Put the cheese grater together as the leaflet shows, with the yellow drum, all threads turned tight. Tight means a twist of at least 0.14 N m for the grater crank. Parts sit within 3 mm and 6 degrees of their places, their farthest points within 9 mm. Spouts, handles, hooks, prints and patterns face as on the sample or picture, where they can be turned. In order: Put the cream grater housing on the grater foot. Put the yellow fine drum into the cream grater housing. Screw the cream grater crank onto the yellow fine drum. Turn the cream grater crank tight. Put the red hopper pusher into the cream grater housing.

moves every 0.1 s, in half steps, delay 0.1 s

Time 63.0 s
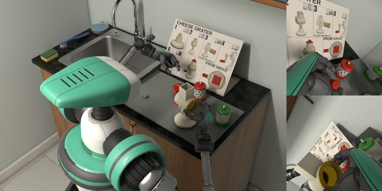C539 R550766551444499583583492556070t516504624i524590626m506590626r490543556l478542551e546771414 L533764617542555428418489443026t515482624i515425626m506457574r490460566l478461559e438767582

R509500482t500494500i500506500m500506500r500499501l500499501 L509520494515502492500
R513498478t500491500i500509500m500508500r500499502l500500503 L503510495507502495500
R515500477t499493500i500506500m500506500r500498506l501498505
R513498482t499497500i500501500r500499504l500499503
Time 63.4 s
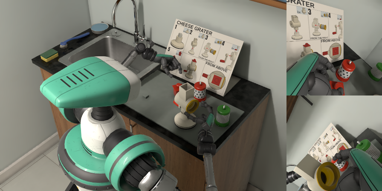C539 R552766547444499583583492556085t516497624i524598626m506597626r490542557l478541553e548767411 L535768617544560433416500445026t515482624i515425626m506457574r490460566l478461559e438770580

R508500489r500497504l501498505
R503500493r500498503
Rr500499503
Rr500500502l500500502
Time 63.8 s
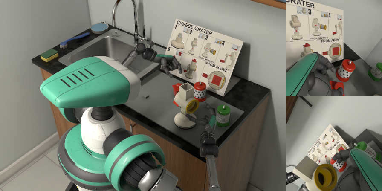C539 R554766545444499583583492556087t515496624i524597626m506598626r490539563l479539558e550763409 L535768617544560433416499445026t515482624i515425626m506457574r490460566l478461559e438770580

hold
Rr500501502 L500500500t500497500i500503500
L504510497
L507520491t501491499i501509499m500500498r500500498l501500499
L510536484t500499500i500502500m500499500r500499500l501500500
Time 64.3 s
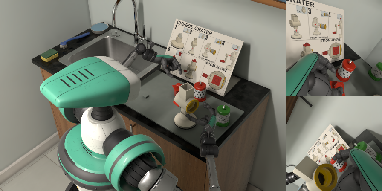C539 R554766545444499583583492556087t515496624i524597626m506598626r490540566l478539560e550763408 L535769617544560433416499445023t515479624i515427626m506457574r490460566l478461559e438770580

L513548480t500493499i500507499m500500499r500500499l500500499
L513548480t499503500i499497500m500500501r500500501l500500501
L509540482t499500500i499502500m500500501
L508526487t500496501i500506501
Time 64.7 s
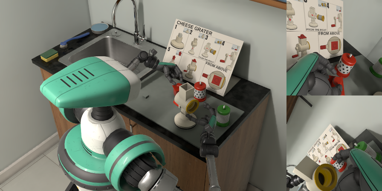C539 R554766545444499583583492556087t515496624i524597626m506598626r490540566l478539560e550763408 L538779613544560433416499445017t515475624i515431625m506457573r490460566l479461559e438774577

L505514493t500490501i500511501
L502506498t500489500i500506500
Lt500499500i500504499
Lt500493497i501510496m500500499r500500499l500500499
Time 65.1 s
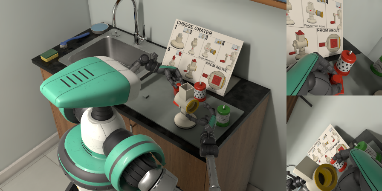C539 R554766545444499583583492556087t515496624i524597626m506598626r490540566l478539560e550763409 L538782611544560433416499445010t515471625i515436627m506456574r490460566l479461560e438776575

Lt501487495i503517494m500500497r500500497l500500497
Lt501481494i503519493l501500497
Lm500500497r500500497
Lt501481494m500500497r500500497l501499498
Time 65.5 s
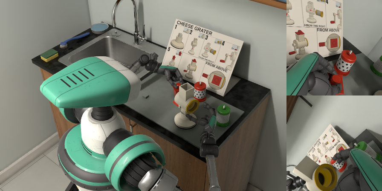C539 R554766545444499583583492556087t515496624i524597626m506598626r490540566l478539560e550763408 L539782611544560433416499445009t515471624i515439625m506456572r490460564l479461557e438776575

Lt501484495i502515495m500500497l501500498
Lt501490497i502510497m500500497r500500497l500500498
Lt500492498i501508498m500500497r500500497l500500498
R500498500 L500498500m500500497l500500498
R503496493496502503500 L500490500m500500497r500499497l500499498
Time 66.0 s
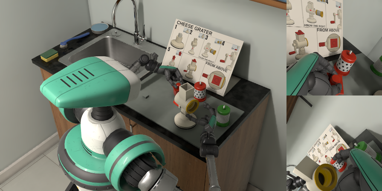C539 R554766545444499583583492556087t515496624i524597626m506598626r490540566l478539560e550763408 L539782611544560433416499445010t515471624i516438625m506456568r490460560l479460554e438776575

R506494487491504508500 L500480498t501492498m500500497l500499498
R510488476484508513500 L499458494500498500500
R515480465479512518500 L500438488500496500500m500499498r499499499l500499499
R521472454473518523500 L501418480500494500500
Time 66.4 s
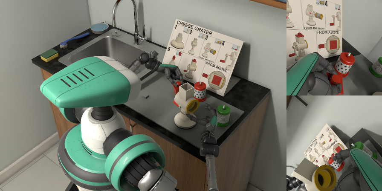C539 R555764542447502585585500553087t515496624i524597626m506598626r490540566l478539560e545768406 L539778611544559433417499445010t515471624i515438625m507456564r491459557l479459552e437775576

R524458449468520526500 L501404467500492500500
R523448452466520526500 L501398455500490498500t501490498i502510497r500498499
R521442454466520526500 L503398445500490498500t501488497i502512496
R519438454466522526500 L506404434498490500500t501486496i502514495
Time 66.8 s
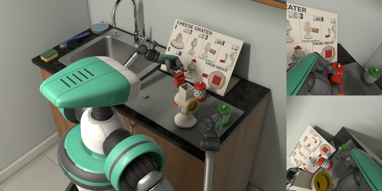C539 R560757532457514589588526538087t515496624i524597626m506598626r490540566l478539560e538773402 L539758604549560436420500439010t515471624i515438625m507455563r490458557l478459551e436772578

R517436457468520526500 L505408428498490500500t502484495i502515495
R514442463471518523500 L505414420500490500500t502482495i503517495
R513450468475514520500 L506422414500490500500t502481494i503517494
R508464476480510515500 L505432408498490498500i503518494
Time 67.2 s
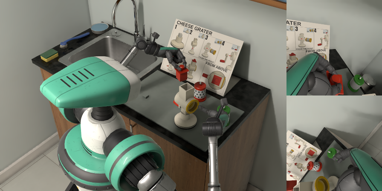C539 R564745522467528590585549516087t515496624i524597626m506598626r490540566l478539560e546765403 L541738589553560440426500433009t515471624i515438625m507455563r490457556l478459551e438769581

R506478485487506510500 L507444406498488498500
R503490493 L506464414498486498500
R502496498498500500500 L504480426498486500500
R500498500 L502496449498490500500
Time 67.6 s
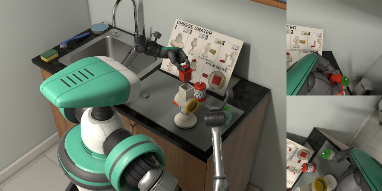C539 R566741519470535589582558506087t515496624i524597626m506598626r490540566l478539560e551760406 L542726570560559445433500426008t515470624i516438625m507455563r490457556l478459551e445766582

L501506469500494500500t502486496i502515495
L500506486500496500500t502488497i502514496m500500499
Lt501493499i501508498
L500500500
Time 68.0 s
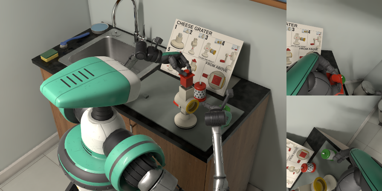C539 R566740519470535589582557505087t515496624i524597626m506598626r490540566l478539560e551760406 L543726562563559449437499422009t515470624i515438626m507455563r490457556l478459551e447766581

Lt501492498
hold
L502502500500502500500
L502504500500504502500
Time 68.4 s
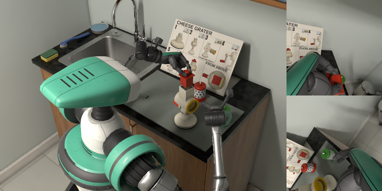C539 R566740519470535589582557505087t515496624i524597626m506598626r490540566l478539560e551760406 L543726562563559449437499422010t515471624i515438626m507455562r490457556l478459551e447766581

L502510502500506502500
L502512502500506502500
L502512500
L500512500
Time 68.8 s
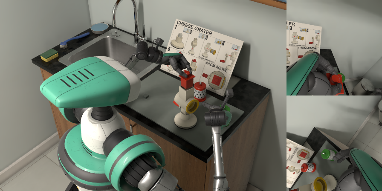C539 R566740519470535589582557505087t515496624i524597626m506598626r490540566l478539560e551760406 L543728562560559447435498424010t515471624i515438626m507455562r490457556l478459551e446767581

L500510500
L500506500
hold
hold
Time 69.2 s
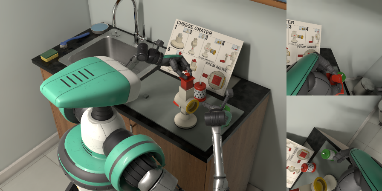C539 R566740519470535589582557505087t515496624i524597626m506598626r490540566l478539560e551760406 L544730562560560447434498425010t515471624i515438626m507455562r490457556l478459551e445768580

hold
L500504500
L500514500
L498526498502500502500
L498534498
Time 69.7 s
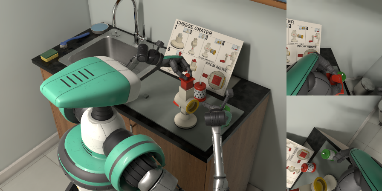C539 R566740519470535589582557505087t515496624i524597626m506598626r490540566l478539560e551760406 L544732562560560447434498425010t515471624i515438626m507455562r490457556l478459551e444769580

L500536500
L500534500
L500526498502502502500
L500520498
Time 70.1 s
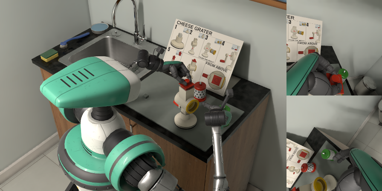C539 R566740519470535589582557505087t515496624i524597626m506598626r490540566l478539560e551760406 L543740562559561447434499425010t515471624i515438626m507455562r490457556l478459551e440772578

L502514498502500502500
L503512495
L501510496502500502500t500491498i501508497m500500501
L502510498t500490498i501510497
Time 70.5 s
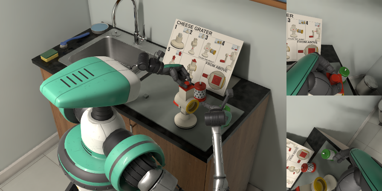C539 R566740519470535589582557505087t515496624i524597626m506598626r490540566l478539560e551760406 L544743561559562448434500425009t516470624i516439626m507455562r490457556l478459551e438773577

Lt500488497i502512496
R500500502 Lt500486496i502514496
Lt499485495i502515495
Lt499483494i502517494
hold
L502504500500500502500
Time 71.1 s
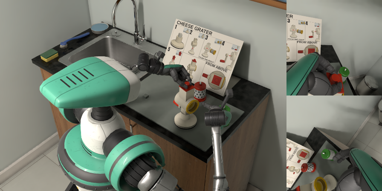C539 R566740519470535589582557505087t515496624i524597626m506598626r490540566l478539560e551760406 L544743561559562448434500425007t517469624i516440625m507455563r490457556l478459551e438773577

L502502500500500500500t500487497i502513496
Lt500496499i501504499
L500502500t500501500i500499500
Lt500501500i500499500
Lt500502500i500498500
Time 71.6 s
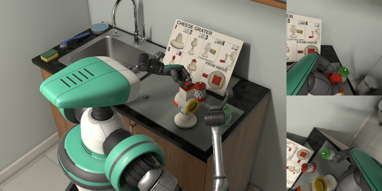C539 R566740519470535589582557505087t515496624i524597626m506598626r490540566l478539560e551760406 L544743561559562448434501425009t517471624i516438626m507455563r490457556l478459551e438773577

Lt500502500i500498500
Lt499505500i499494500m500501502r500501501l500501501
Lt498506500i499492500m500501505r500500503l500501504
Lt497506500i498492500m500502507r500501504l500501503
Lt497505501i498493500m500501507r500503505l501501506
Lt497508501i499492500m500500506r500502506
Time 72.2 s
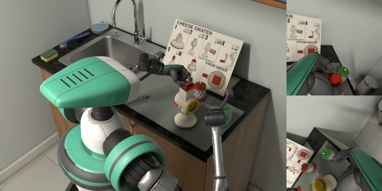C539 R566740519470535589582557505087t515496624i524597626m506598626r490540566l478539560e551760406 L544743561559562448434500425017t517476624i516432625m507456568r490458559l478460554e438773577

L498498502t497514500i499486499l501501504
L496492503t496516499i500491500l500500502
L493482507t496514499i500496500r500500502
L490470512t500503500i501500501m500500501
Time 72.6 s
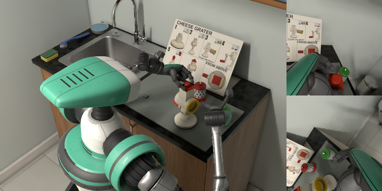C539 R566740519470535589582557505087t515496624i524597626m506598626r490540566l478539560e551760406 L544742561559562448434500425035t514488624i514419625m507456573r490460565l479461559e439773577

L489460520t501503500i500495500
L491452530t502506500i500489500
L495444543t501506500
L500444551
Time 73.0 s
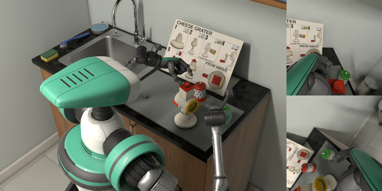C539 R566740519470535589582557505087t515496624i524597626m506598626r490540566l478539560e551760406 L542734566559562448434500425045t514495624i515414625m507456574r490460566l478461559e441769580

L504450550
L505460544
L505470532
L503480520
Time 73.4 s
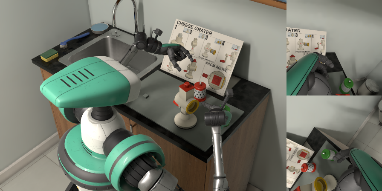C539 R566740519470535589582557505087t515496624i524597626m506598626r490540566l478539560e551760406 L542724576559562448434500425052t515499624i515409625m507456574r490460566l478461559e445762584

L502492510
hold
hold
hold
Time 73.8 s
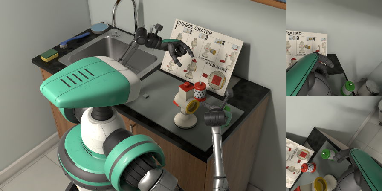C539 R566740519470535589582557505087t515496624i524597626m506598626r490540566l478539560e551760406 L543721579559562448434500425052t515499624i515409625m507456574r490460566l478461559e446760585

hold
hold
hold
hold
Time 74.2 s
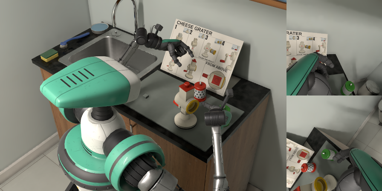C539 R566740519470535589582557505087t515496624i524597626m506598626r490540566l478539560e551760406 L543721579559562448434500425052t515499624i515409625m507456574r490460566l478461559e446760585

hold
hold
hold
hold
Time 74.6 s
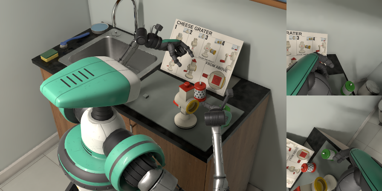C539 R566740519470535589582557505087t515496624i524597626m506598626r490540566l478539560e551760406 L543721579559562448434500425052t515499624i515409625m507456574r490460566l478461559e446760585

done
